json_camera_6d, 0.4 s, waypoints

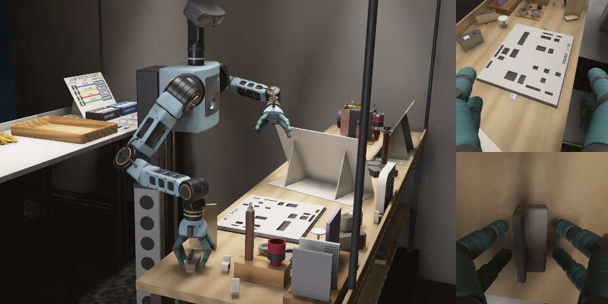R -104 323 1741, -2 97 25, 98 6 -16, 48, tips 19 -32 131, 19 32 131, -19 32 131, -19 -32 131. L 185 -84 2370, -6 72 -69, -100 -3 5, 112, tips 19 66 131, 19 -66 131, -19 -66 131, -19 66 131. Base. Camera 743, 2 -97 -25
{"right": {"position": [-0.104, 0.323, 1.741], "rotation": [0.173, -0.242, 0.955, 0.985, 0.062, -0.163], "gripper": 0.048, "thumb": [0.019, -0.032, 0.131], "index": [0.019, 0.032, 0.131], "middle": [-0.019, 0.032, 0.131], "ring": [-0.019, -0.032, 0.131]}, "left": {"position": [0.185, -0.084, 2.370], "rotation": [-0.018, -0.691, -0.723, -0.998, -0.029, 0.053], "gripper": 0.112, "thumb": [0.019, 0.066, 0.131], "index": [0.019, -0.066, 0.131], "middle": [-0.019, -0.066, 0.131], "ring": [-0.019, 0.066, 0.131]}, "base": [0.000, 0.000, 0.000]}

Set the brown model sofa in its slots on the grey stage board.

{"right": {"position": [-0.104, 0.324, 1.742], "rotation": [0.173, -0.240, 0.955, 0.985, 0.060, -0.163], "gripper": 0.034, "thumb": [0.019, -0.020, 0.131], "index": [0.019, 0.020, 0.131], "middle": [-0.019, 0.020, 0.131], "ring": [-0.019, -0.020, 0.131]}, "left": {"position": [0.185, -0.084, 2.370], "rotation": [-0.018, -0.691, -0.723, -0.998, -0.029, 0.053], "gripper": 0.112, "thumb": [0.019, 0.066, 0.131], "index": [0.019, -0.066, 0.131], "middle": [-0.019, -0.066, 0.131], "ring": [-0.019, 0.066, 0.131]}, "base": [0.000, 0.000, 0.000]}
